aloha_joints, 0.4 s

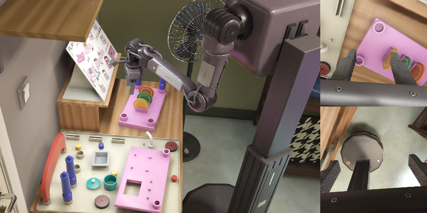R joints 121 44 -112 120 -79 18 164, 410 -170 1220, 0 0 -100, 0 -100 0, 110. L joints -2 3 17 105 8 -100 48, 429 371 995, 5 6 -100, 95 -30 3, 54. Torso joints 936. Base. Camera -754 1027 1995, 64 -45 -63, -53 -85 7
[-0.033, 0.060, 0.300, 1.827, 0.134, -1.750, 0.839, 0.49, 2.105, 0.776, -1.954, 2.102, -1.383, 0.322, 2.856, 1.00, 0.936, 0.000, 0.000, 0.000]

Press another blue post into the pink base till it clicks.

[-0.063, 0.060, 0.546, 1.804, 0.151, -1.703, 0.732, 0.50, 2.104, 0.774, -1.955, 2.101, -1.383, 0.322, 2.855, 1.00, 0.936, 0.000, 0.000, 0.000]
